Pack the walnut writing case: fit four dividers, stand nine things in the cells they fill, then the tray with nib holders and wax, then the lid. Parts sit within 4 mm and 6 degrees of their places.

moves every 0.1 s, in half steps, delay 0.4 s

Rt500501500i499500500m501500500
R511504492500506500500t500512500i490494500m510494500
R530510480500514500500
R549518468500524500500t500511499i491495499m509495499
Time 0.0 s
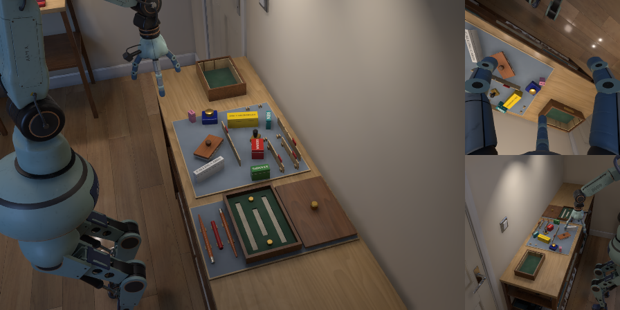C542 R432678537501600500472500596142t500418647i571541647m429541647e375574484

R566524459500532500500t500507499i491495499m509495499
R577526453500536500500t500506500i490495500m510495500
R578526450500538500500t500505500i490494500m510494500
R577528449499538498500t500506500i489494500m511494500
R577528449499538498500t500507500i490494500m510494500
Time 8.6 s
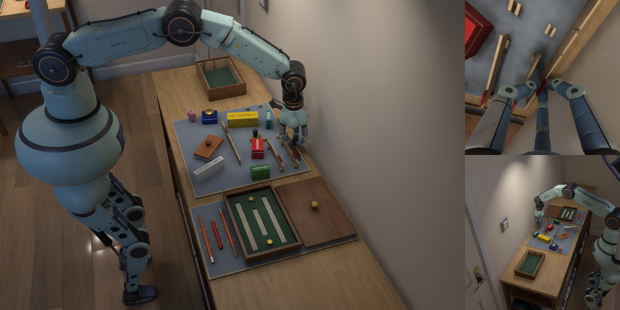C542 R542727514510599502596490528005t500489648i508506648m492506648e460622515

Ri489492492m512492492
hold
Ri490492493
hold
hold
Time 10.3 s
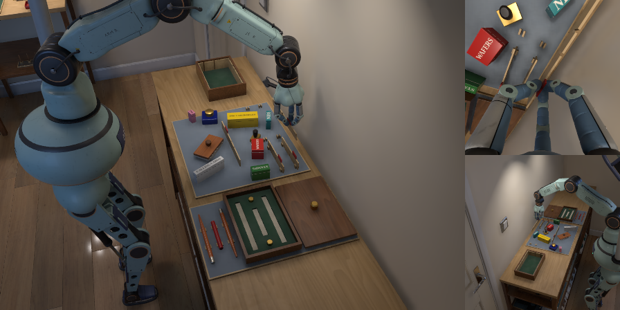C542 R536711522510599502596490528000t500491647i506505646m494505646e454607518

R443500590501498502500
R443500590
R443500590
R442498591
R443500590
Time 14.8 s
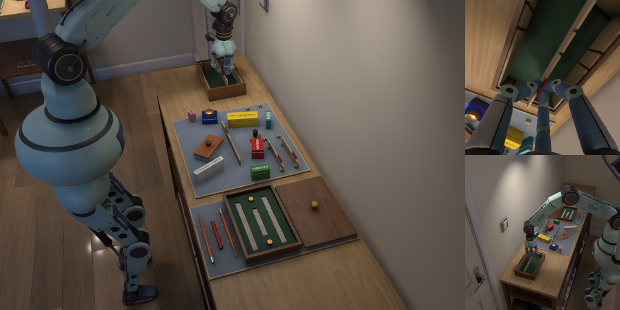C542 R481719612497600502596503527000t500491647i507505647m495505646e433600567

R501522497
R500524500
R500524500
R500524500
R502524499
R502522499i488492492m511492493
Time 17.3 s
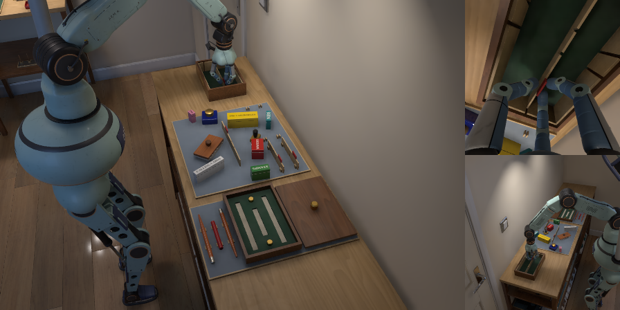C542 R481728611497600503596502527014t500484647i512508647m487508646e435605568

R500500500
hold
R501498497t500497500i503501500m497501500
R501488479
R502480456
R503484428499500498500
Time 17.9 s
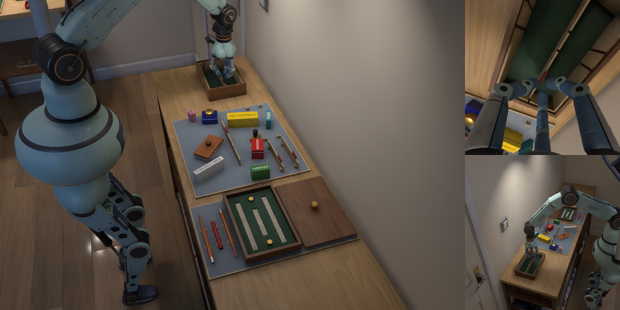C542 R481721611497600503596502527015t500484647i513508647m486508647e433601567

R506494407499498498500
R505498398
R505500393497498499500
R505500393
R506500395
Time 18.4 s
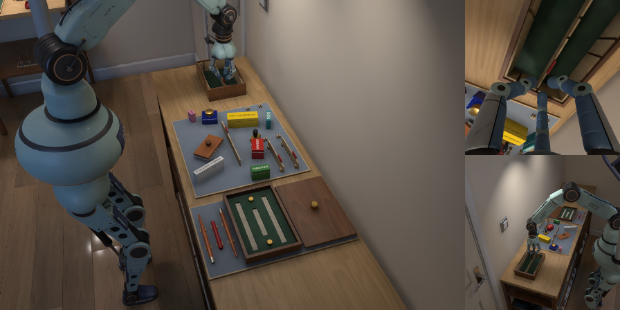C542 R482718602498600503596501527021t500482647i516509647m484509647e433595561

R506500395497500499500
R505500396497498499500
R505500396
R506500395499498498500
R505502398
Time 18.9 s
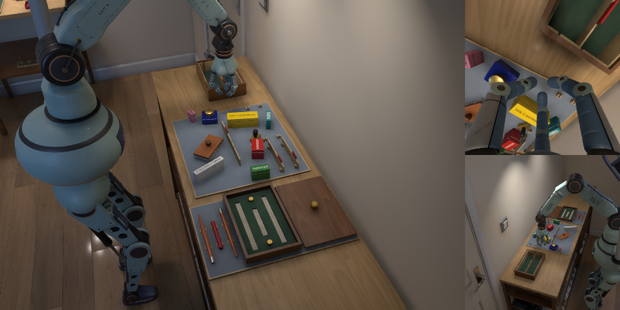C542 R484717570499600502596500528021t500481647i516509647m484509647e435586544

R505504401496500497500
R503512424
R503520449
R500516475
hold
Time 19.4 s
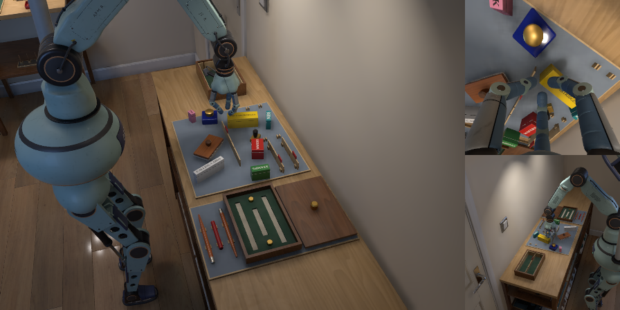C542 R485718542500600502595499530021t500481647i516509647m484509647e437583530

R500500500
hold
R500502500
R500514500502498499500
R500526500
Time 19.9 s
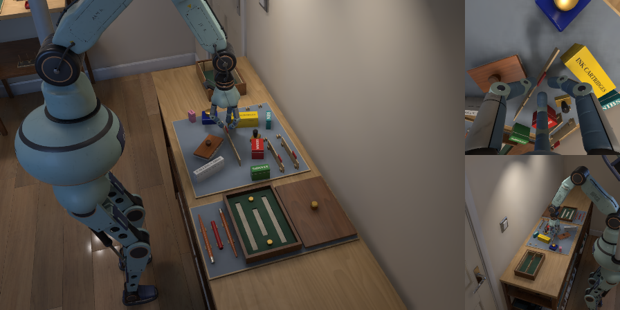C542 R485721532501600500595499530021t500481647i516509647m484509647e438584526

R500530500
R500528500
R500518500
hold
hold
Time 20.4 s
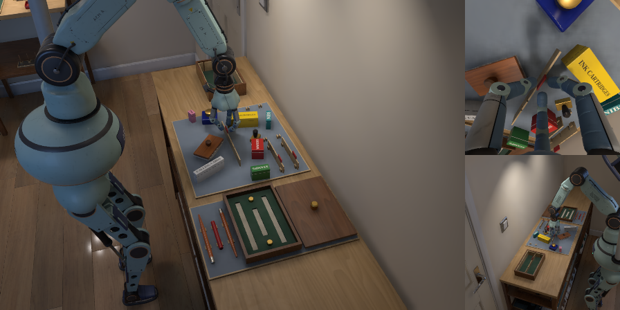C542 R485725532501600501595499530021t500481647i516509647m484509647e441587526

Rt500505500i496498500m505497500
hold
Rt500505500i495497500m505497500
Rt500505500i495497500m506497500
Rt500505500i495497500m506497500
Rt500505500i495497500m506497500
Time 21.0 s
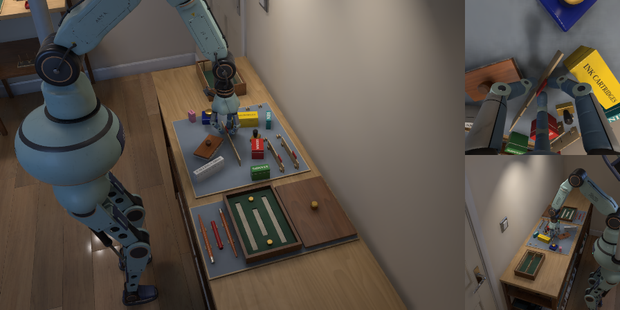C542 R485728532501600501595499531017t500484647i514508647m485508647e442589527

Rt500500499i495497499m501499499
Rt500503499i498498499m503498498
Rt500507496i495496496m507495495
Rt500511495i491494494m511493493
Rt500512494i488492492m513491492
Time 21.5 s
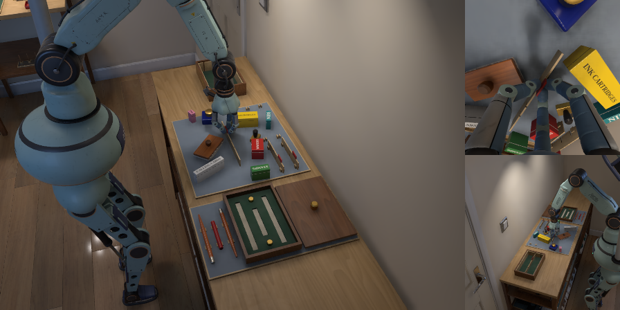C542 R485727532501600501595499531004t500489648i508505648m492505648e442589527

hold
Ri489492493m511491493
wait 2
R500478500
R500456500
R500446500i489493492m512492492
R500446500
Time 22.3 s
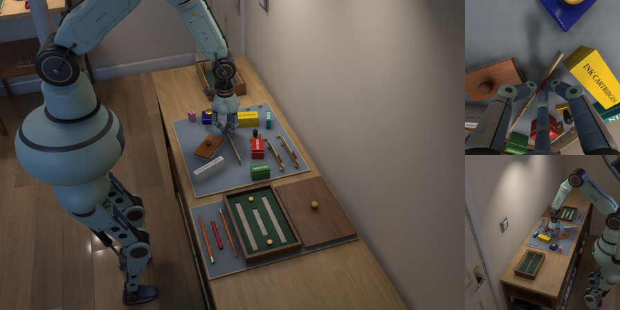C542 R485728532501600501595499531000t500490647i506504646m495504646e442589527

R500450504500494500500
R498456510500488500500
R494472519498478501500
R494488528498468501500
R494496532500464500500
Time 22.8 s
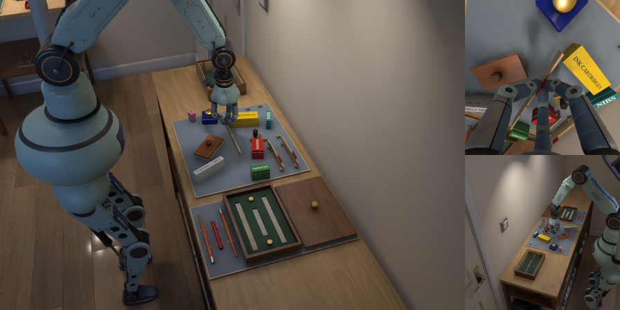C542 R486715532502600501595498531000t500490647i506504646m495504646e434580526

R493498531500464500500
R493500531500462500500
R493500531500462500500
R494500532500462500500
R494500532500464500500
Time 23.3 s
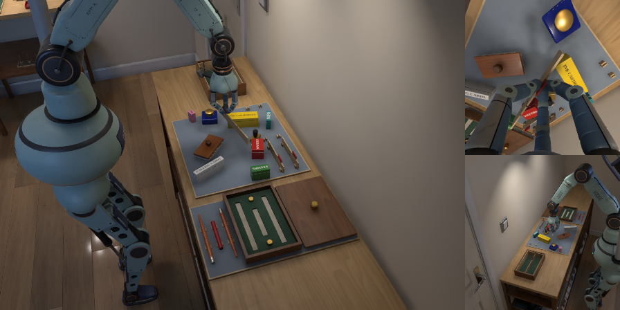C542 R484710538502600500586498552000t500490647i506504646m495504646e432578528

R492500531501462502500
R492500531501462502500
R494500532500462500500
R494500532500462500500
R492500531500464500500
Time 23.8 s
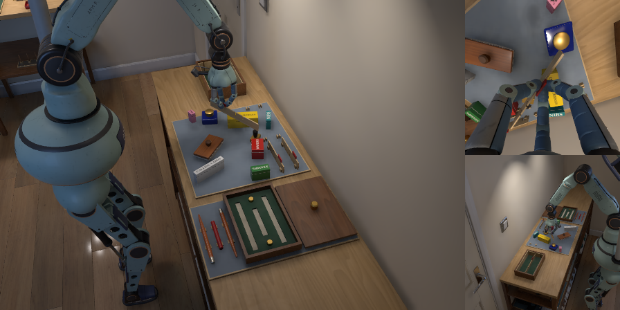C542 R483710546501600500562499578000t500490647i506504646m495504646e431578533

R492500531500462500500
R493500531500462500500
R494500532500462500500
R494500532500464500500
R492500531500464500500
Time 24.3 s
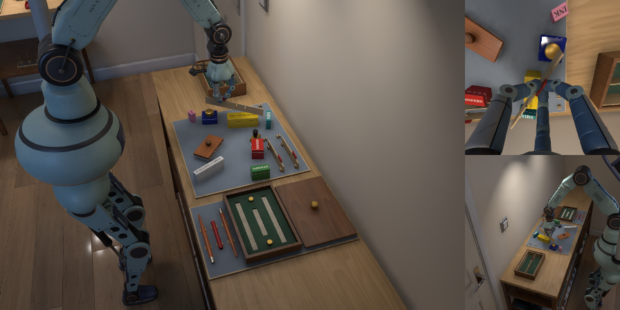C542 R480710556501600500527500596000t500490647i506504646m495504646e429578538

R493500531500462500500
R493500531502462499500
R493500531502462499500
R492500533500462500500
R492500533500462500500
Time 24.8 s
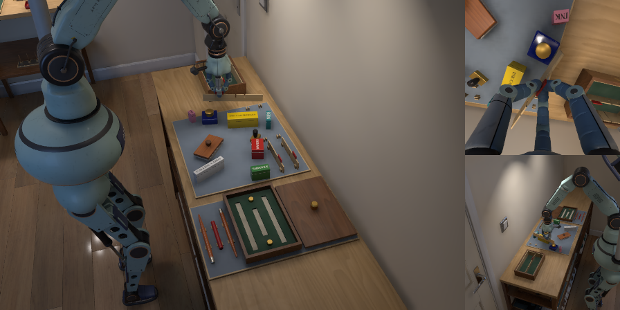C542 R478710565501600500491500600000t500490647i506504646m495504646e429579542

R494500532500462500500
R493500531500464500500
R492500531500464500500
R492500531500462500500
R493500531500462500500
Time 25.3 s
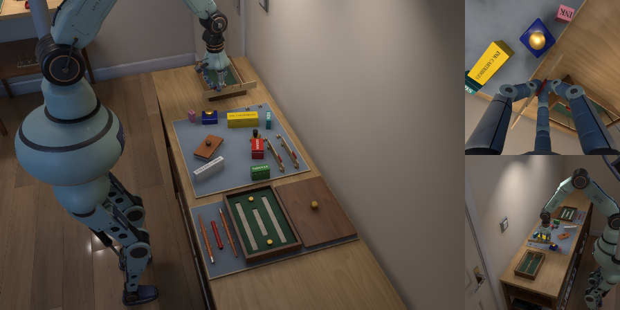C542 R477710573501600500459500591000t500490647i506504646m495504646e428580546

R493500531501464502500
R494500532501464502500
R494500532500462500500
R493500531500462500500
R492500533500462500500
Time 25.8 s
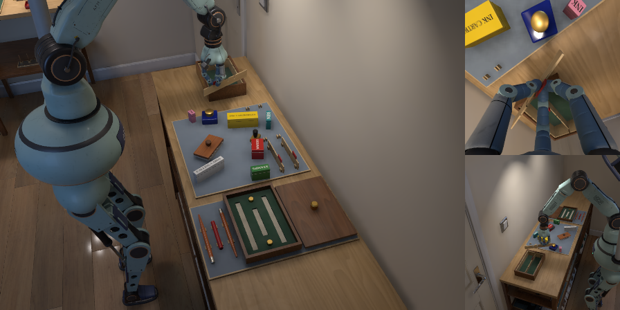C542 R475710582501600500430501571000t500490647i506504646m495504646e427581550

R492500533500462500500
R493500531500462500500
R493500531502462499500
R493500531502464499500
R492500533501464502500
